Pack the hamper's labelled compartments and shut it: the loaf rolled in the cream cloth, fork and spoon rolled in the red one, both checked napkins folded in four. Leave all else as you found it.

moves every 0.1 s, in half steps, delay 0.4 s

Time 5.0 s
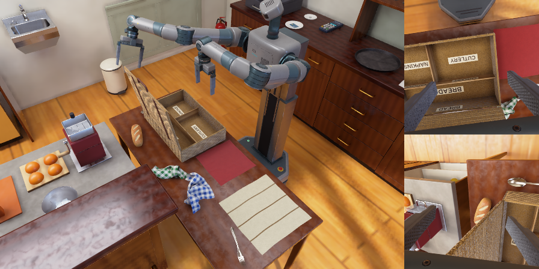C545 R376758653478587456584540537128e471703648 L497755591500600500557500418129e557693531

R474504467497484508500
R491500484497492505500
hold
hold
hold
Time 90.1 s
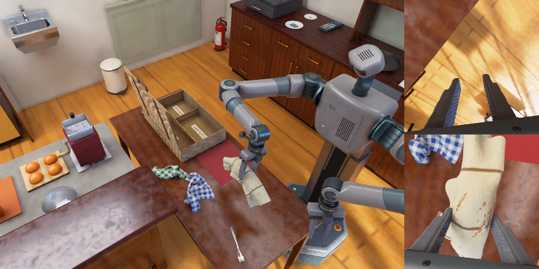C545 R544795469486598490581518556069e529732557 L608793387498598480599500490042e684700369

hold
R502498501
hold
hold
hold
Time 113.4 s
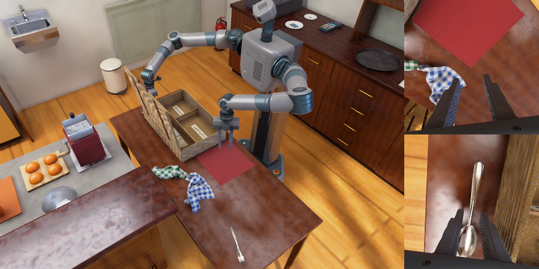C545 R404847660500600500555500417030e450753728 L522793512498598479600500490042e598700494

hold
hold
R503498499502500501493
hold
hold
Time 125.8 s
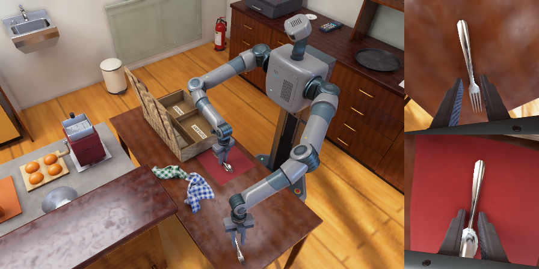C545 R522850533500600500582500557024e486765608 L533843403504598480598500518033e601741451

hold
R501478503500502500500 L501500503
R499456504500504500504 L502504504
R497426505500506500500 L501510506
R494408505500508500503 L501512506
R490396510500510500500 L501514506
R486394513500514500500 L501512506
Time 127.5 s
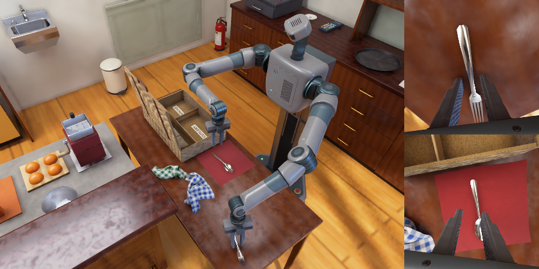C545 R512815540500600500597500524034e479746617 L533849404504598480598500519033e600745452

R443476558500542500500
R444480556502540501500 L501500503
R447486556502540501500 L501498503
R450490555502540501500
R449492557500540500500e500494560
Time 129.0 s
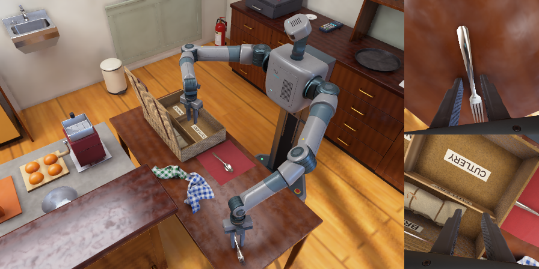C545 R477804576501600500578499438037e476739660 L533850404504598479598500519033e599746452

hold
hold
hold
hold
hold
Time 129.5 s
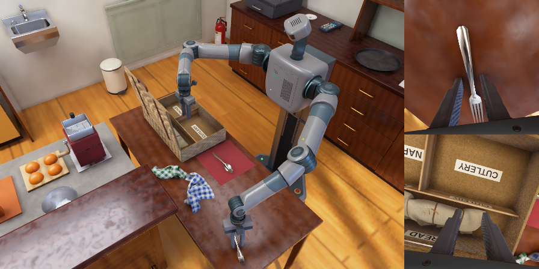C545 R468804586501600500564500423037e478739670 L533850404504598479598500519033e600746452

R503498499
R504498498
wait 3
L502498501500500500493
hold
L503498502500500500493
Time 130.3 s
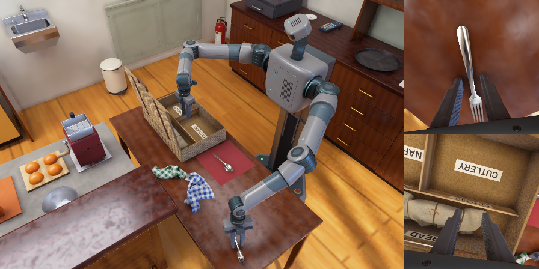C545 R468804585500600500564500423037e478739670 L533850404504598479598500519033e600746452

hold
L503496502500500500493
hold
L502498501500500500496
hold
hold
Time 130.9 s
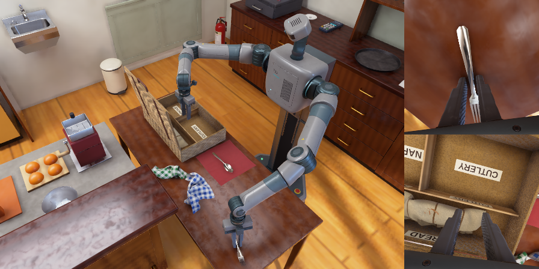C545 R468804585501600500564500423037e478739670 L533850404504598480598500519018e599746452

hold
L503498502499500502497
hold
L503498502500500500497
hold
L502498501
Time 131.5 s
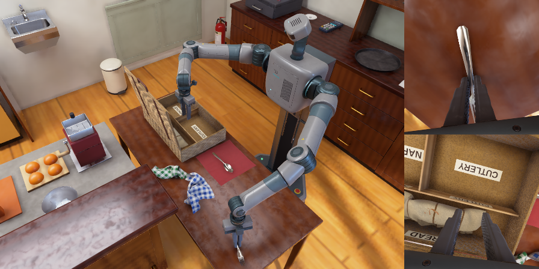C545 R469804585501600500564500423037e478739670 L533850404504598480598500519010e599746452

hold
hold
L503480507
L502460511
L502432518499498502500
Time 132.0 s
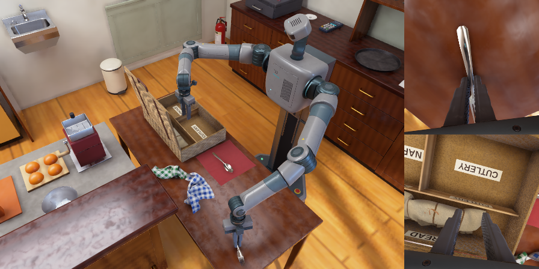C545 R469804585501600500564500423037e478739670 L533850404504598479598500519010e599746452

L503416527500496500500
L502406536
R503498502 L501410544500496500500
L500430560500492500500
L499452579500488500500e503454502
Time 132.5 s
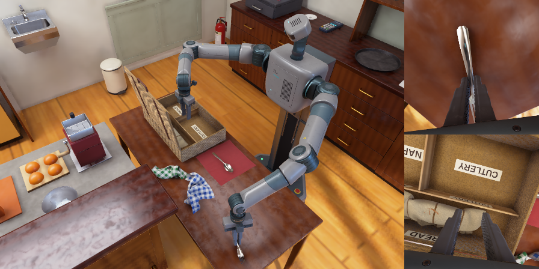C545 R468804585501600500564500423037e478739670 L532845406504598479598500519010e601742451

L498470594501486498500e493464507
L499480599501488498500e489468509
L500486602503488499500e486474510
L498488601502488501500
L500490602502488501500
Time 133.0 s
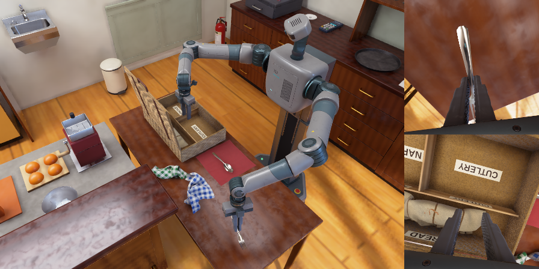C545 R469804585501600500564500423037e478739670 L532828416505598479597500523010e606728448

L500490602500490500500
L500492602501490498500
L498492601501490498500
L497492600501490498500
L497494600500490500500
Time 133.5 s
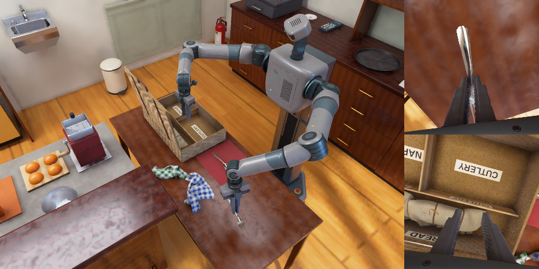C545 R469804585501600500564500423037e478739670 L531825437506598480595501532010e604721450

L496494601500492500500e457488526
L496496601502492501500e456488528
L493496602502492501500
L494496600500490500500
L491496601500490500500
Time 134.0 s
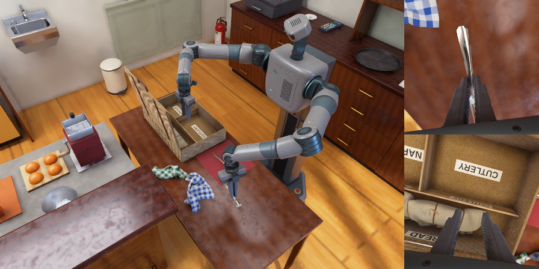C545 R469804585501600500564500423037e478739670 L531824459508598480592500539010e599718453

L490496600500490500500
L488498599503490499500
L487498600503490499500
L485504599502490501500
L483510598500492500500e438510554
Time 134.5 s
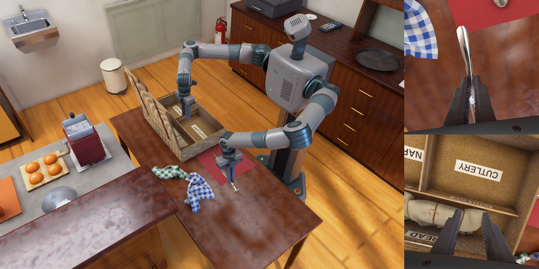C545 R469804586501600500564500423037e478739670 L529823481509598481589500545010e589716460

L481522594500494500500e436520558
L478530592500496500500e436526561
L479540587500496500500e440536558
L478546585502494501500e441544561
L478550582
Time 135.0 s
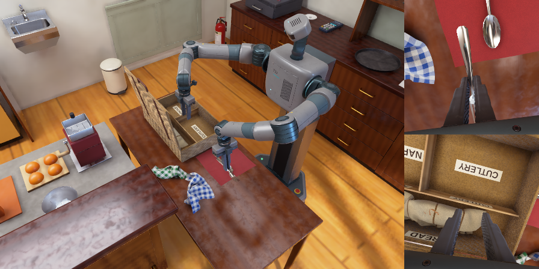C545 R469804586501600500564500423037e478739670 L525824502511598482586500552010e578716469

L477550576502496501500
L480542564500496500500
L486532549
L492518529
hold
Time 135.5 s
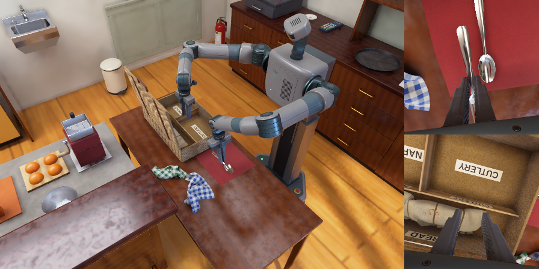C545 R468804586501600500564500423037e478739670 L520832519512598482584500555010e565723482

L502500501501500503500
hold
hold
hold
hold
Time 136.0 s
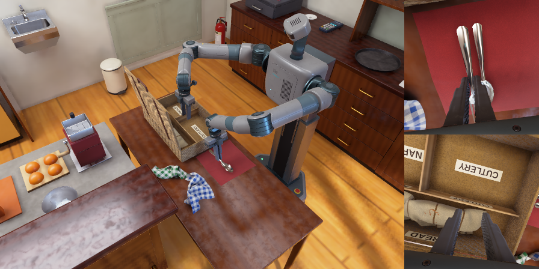C545 R468804586501600500564500423037e478739670 L517840530513598483583499556010e559729490

hold
L504498498
hold
L504500498
hold
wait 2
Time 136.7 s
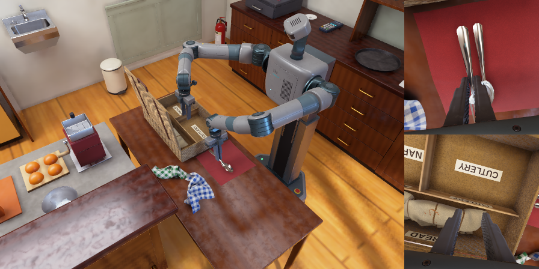C545 R468804586501600500564500423037e478739670 L517840530512598483583500556010e559729489

L502502501
L502510501
L503518502
L503524502
L502526504
L502528504
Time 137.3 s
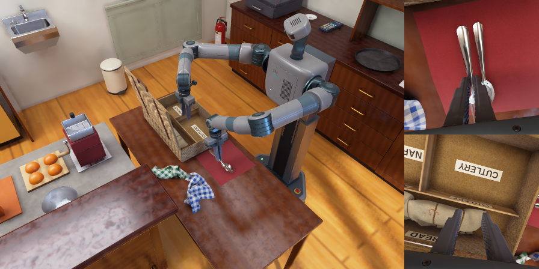C545 R469804586501600500564500423037e478739670 L517840530512598483583500556010e559729489

L502522504
L502516501
L502508501
hold
hold
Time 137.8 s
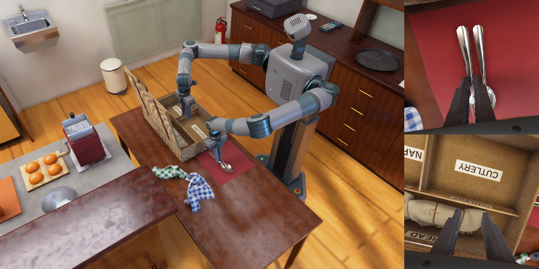C545 R468804586501600500564500423037e478739670 L517845531512598483582500557010e558733490

hold
L501500498500500500510
L499500497
L499498497
hold
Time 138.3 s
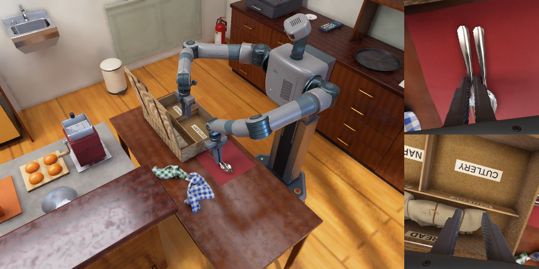C545 R469804586501600500564500423037e478739670 L516848531512598483583500556010e558735491

hold
hold
hold
hold
L504484498
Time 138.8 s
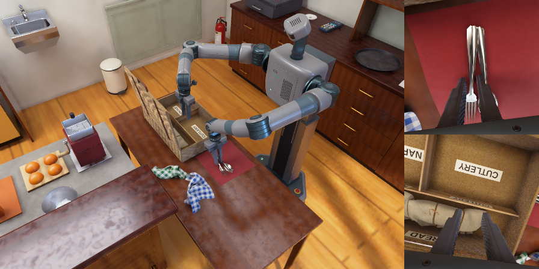C545 R468804586501600500564500423037e478739670 L516848531512598483583500556020e558735491

L503466495502502501505
L506444492503504502500
L507432486505508503500
R504498498 L509432480507516505500
R505498496499502502500 L511436476508526503504
R507498493 L514444469506534502500e531462463
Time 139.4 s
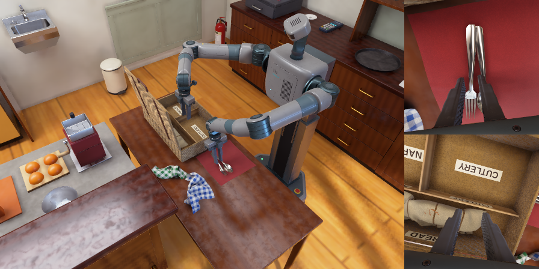C545 R468804586501600500564500423037e478739670 L516845530512598483583500556025e558734490

R507500490500502500500 L513448463507538500500e533464462
R510500485500502500500 L514452459507540500500
R511502484 L516454453507540500504
R515502479 L517458451506540502500
R516502477502502501500 L518462449506540502500
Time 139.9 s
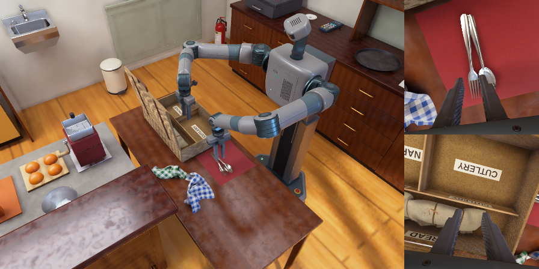C545 R469804585500600500563500423037e478739670 L518831525507599486591500542029e564724482

R517504475e494500469 L517468451506540502500
R518504474500502500500e494498469 L516472453507540500503
R518504471 L512478457507540500500
R519504469500502500500 L512484462507540500500
R523504467500504500500 L510488468506540502500
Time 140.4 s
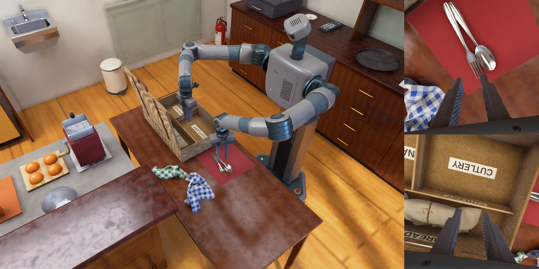C545 R471805581500600500562500422037e478740666 L521822516502599490599499513033e574717472

R524504465 L509492472504540501500
R530506457 L509496477503542499500
R532504449499502502500 L508498478504542498500
R538506441499504502500 L508500478504540498500
R542506436500504500500 L508500478504540498500e511508491
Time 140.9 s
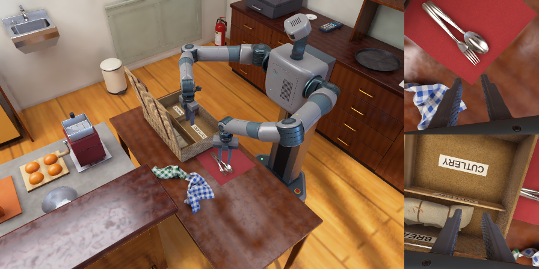C545 R475806575500600500561500421037e477739660 L522819507499600495598500483036e584716463

R547508433500504500500 L507498483503540499500
R547510433e501508425 L506498485503540499500
R545512434500504500500e502504426 L505498489503540499500
R542514439 L504498491501540498500
R540522445 L503502495501540498500
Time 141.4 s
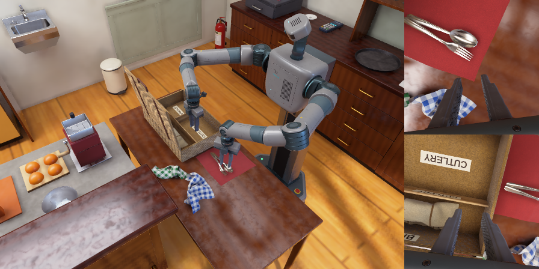C545 R482808563500600500559500419037e476741649 L524819502499600498589499454036e589718460

R537534450 L503506499501538498500
R532550457 L502516501501532498500
R527560465 L501522503500528500500
R520556475 L499522504500520500500
R514542483 L499518504500516500500
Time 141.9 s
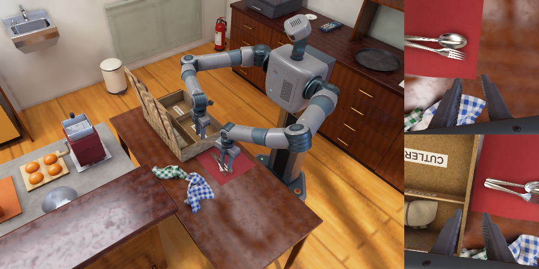C545 R491812549500600501557500418037e476743634 L524819500500600500571500429036e591719458

R510524490
hold
R504502501499502502500
hold
hold
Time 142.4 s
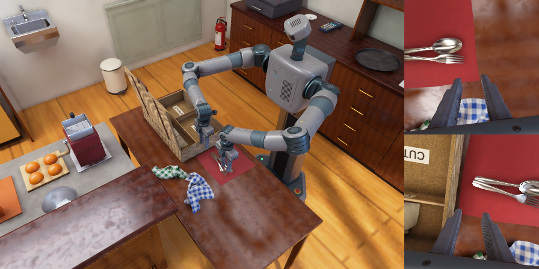C545 R495823543500600501557500418037e478750626 L524823500501600500557500418036e590722458

hold
R491510496 L492510497
R482522490 L481522492
R473540483 L470540487e476530513
R469554478 L464554485e471538517
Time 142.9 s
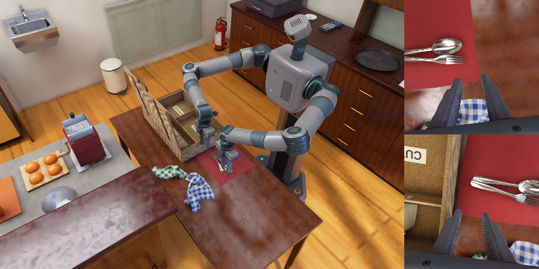C545 R495824542500600500557500418037e478751625 L524823500500600500557500418036e590723458

R472566481 L467568487
R479574485 L477576491499500502500
R487578494 L486580495
R494578498 L492576497
R498566499 L497564501
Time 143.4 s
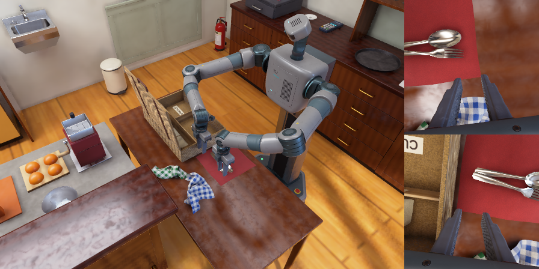C545 R490831539500600500557500418037e479753624 L519831498501600500557500418036e586727460

R500550500 L500548500
R502528501 L502528501
hold
L502502501
R502498501
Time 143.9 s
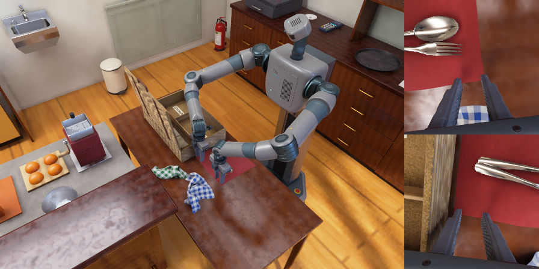C545 R488847538500600500557500418037e482763621 L516847497501600500557500418036e582738463

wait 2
L502500501
R502500501 L502502501
R502504501 L502504501
R502506501 L502504501
R502506501 L502506501
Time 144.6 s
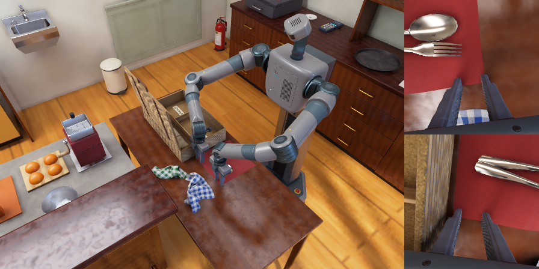C545 R488850538500600500557500418037e482765621 L515850497500600500557500418036e582741463

R502506501 L502506501
L503506499
L503508499
R503504499500500500494 L502506501500500500495
hold
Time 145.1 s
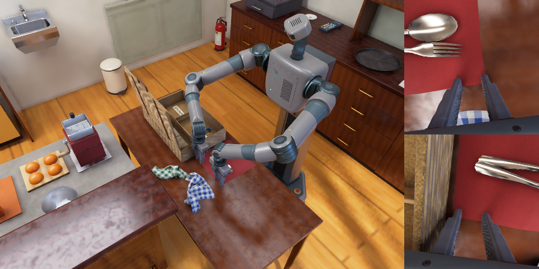C545 R488851538500600500557500418036e482765621 L515851497500600500557500418036e582741463

R503506499500500500493 L501504503500500500494
R503506499
R503504499500500500493 L501504503500500500494
R504504498 L501504503
R506504499501500498494 L501504503500500500494
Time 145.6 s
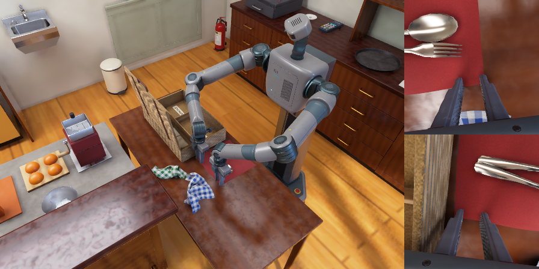C545 R488851538500600500557500418031e483765621 L515851497500600500557500418031e582742464

L499504504
R506504499500500500496 L501504506500500500496
R504504498
R503506499500500500497 L502504504500500500497
R504506498
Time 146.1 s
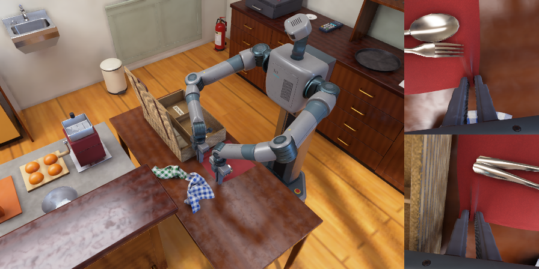C545 R488851537500600500557500418013e483766620 L515851498500600500557500418013e581742464

R503504499 L501504503
hold
R502504501500500500497 L502504501500500500497
hold
hold
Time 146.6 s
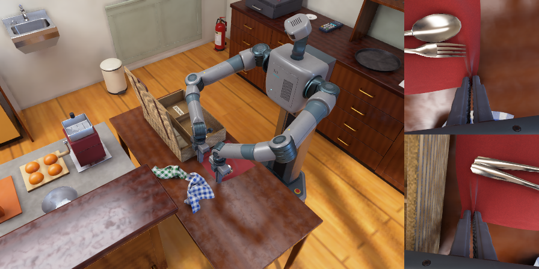C545 R489851537500600500557500418006e483766620 L515851499500600500557500418006e581742464

hold
R503494502499500502500 L504494501499500502500
R505484503498500503500 L506482502498500503500
R509468504495500507500 L509466504495500507500
R513454509494500508500 L513452509494500508500
R520448514493498510500 L520448514493500510500
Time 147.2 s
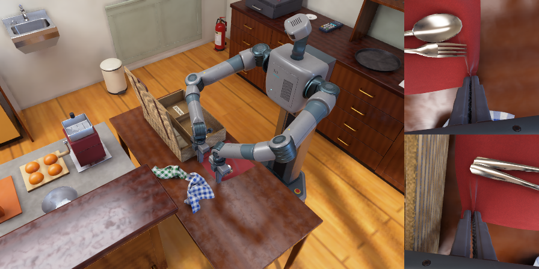C545 R489851536500600500557500418005e483766620 L514851499500600500557500417002e581742464

R525450517492498512500 L525450517492500512500
R528456519492500512500 L528456519492500512500
R531462522492500512500 L533460523492500512500
R536470525493500514500 L536468525491500513500
R541476528493500514500 L542476527491500513500
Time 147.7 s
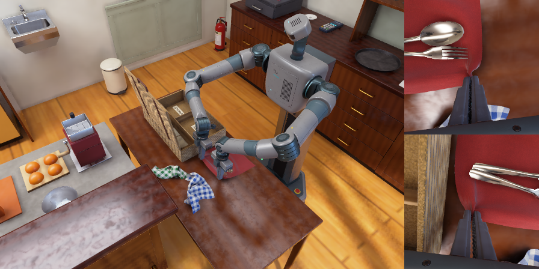C545 R491843538495600496557499418005e481763623 L517843500494600496556500417002e583736462

R543482530491500513500e495496521 L544482528491500513500
R543486530492500512500 L543486530492500512500
R535490527493500510500 L536492525493500510500e499494502
R528494519495500507500 L528496519495498507500
R518498512 L518498512
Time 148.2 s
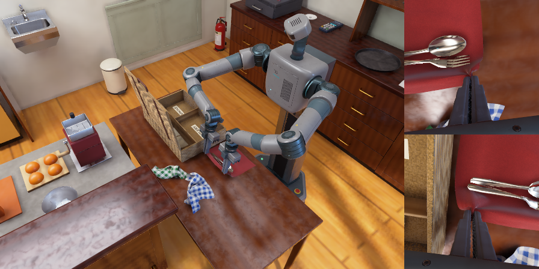C545 R498836543485598489557500418005e480760629 L524836505484598490556500417002e587730459

L510498507499500502500
hold
hold
hold
R508500506499500502500 L508500506497500501500
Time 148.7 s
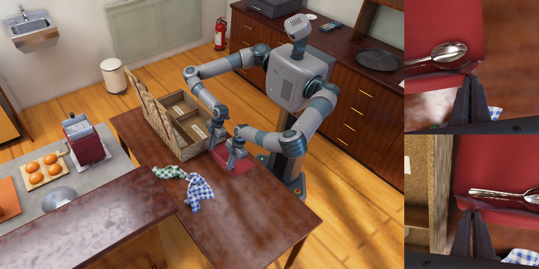C545 R504835547479597485557499418005e479761632 L530835509479597486557501418002e588728459

R515502510498500503500 L515502510496500502500
R523504516497500508500 L523506516495500507500
R528506519496500509500 L528508519494500508500
R531510522493500510500 L532512520493500510500
R531516522493500510500 L532514520493500510500
R530520520494500508500 L531518522494500508500
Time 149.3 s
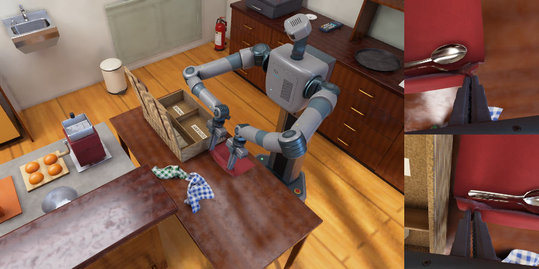C545 R505835547479597484557499418005e479761632 L531835510478596485557500418002e587729459

R530522520 L530522520
R528526519498500503500 L526526518498500503500
R525528517498500503500e507522500 L525528517498500503500
R520524514498500503500 L521524512
R515518510 L518518510498500503500
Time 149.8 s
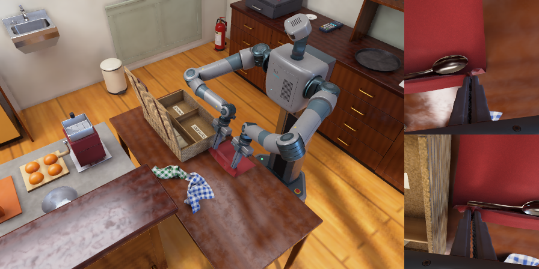C545 R511838552472594480557500418005e481766633 L537838514472594481557500418002e587734459

L511510505
R505504503
hold
L502500501
hold
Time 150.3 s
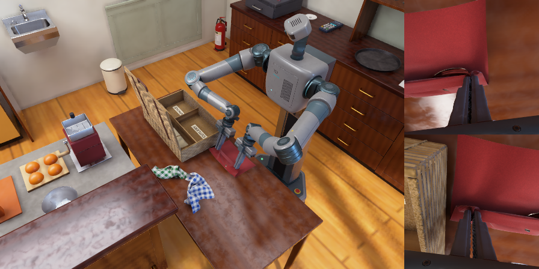C545 R516843555470593479557500418005e482771633 L541843517469593479556500417002e585741460

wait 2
R508508503 L504506505
R512516504499500502511 L507512507500500500514
R511516502 L509512508
R506508502 L505506506
hold
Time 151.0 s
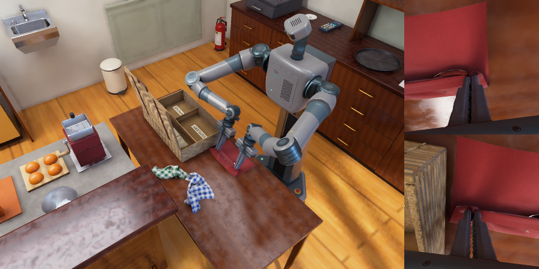C545 R516844555470593479557499418005e482771633 L542844517469593479557500418002e585742461

hold
hold
hold
hold
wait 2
R513498509501500498500 L512500508501500498500
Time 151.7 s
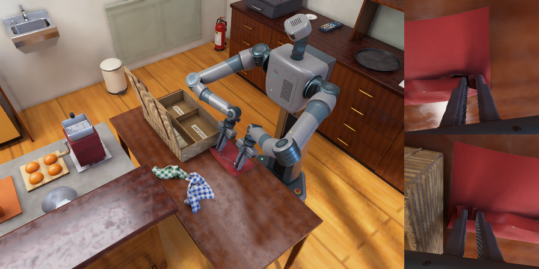C545 R517847555470593478557499418016e483774633 L543846519469593479557500418016e585744461

R525496517503500495509 L525498517503500495509
R538486526508500488500 L537490528508500488500e495486504
R544474531514500483506 L544478531512500482510
R541458528516500480500 L541460528515500479500
R536444525515500479500e486458493 L537446523515500479500
R530436520514500480500 L531436519514500480500
R522432520511500484504 L529432515511500484505
R518430520510500485500 L528430509510500485500
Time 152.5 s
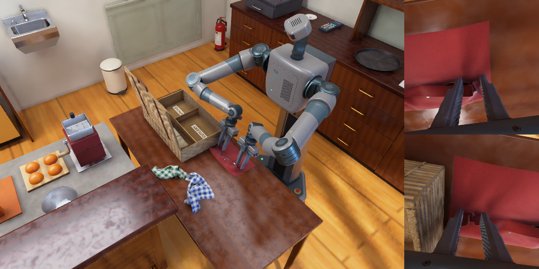C545 R522845559475595482557500418031e483773633 L547845522474595483556500417031e584742461

R514432519509500487500 L525432505508500488500
R510442517507500490500 L520442502507500490500
R506456512505500493500 L514456500506500492500
R503474507 L507474500
hold
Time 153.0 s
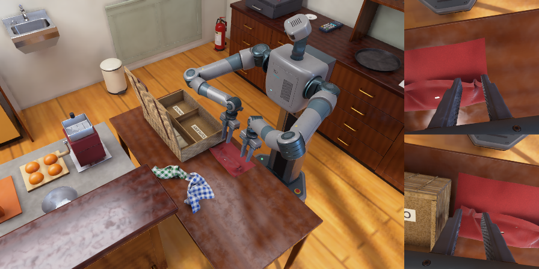C545 R528832564488599491557499418035e480764632 L554832526487599492557500418036e587730459

R502496501503500499500
hold
hold
hold
R512510508501500498500 L513510506499500497500
